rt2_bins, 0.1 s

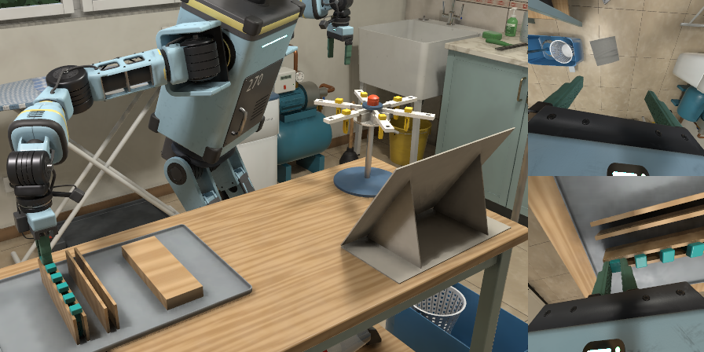R -39 -781 78, 0 -1 -100, 86 -51 1, 17. L 162 539 238, 0 0 -100, -77 64 0, 110. Base. Camera 856 -1549 770, -39 82 -42, 90 43 0

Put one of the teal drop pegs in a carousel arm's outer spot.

0 128 128 139 128 128 128 234 128 128 128 128 128 128 0 128 128 128
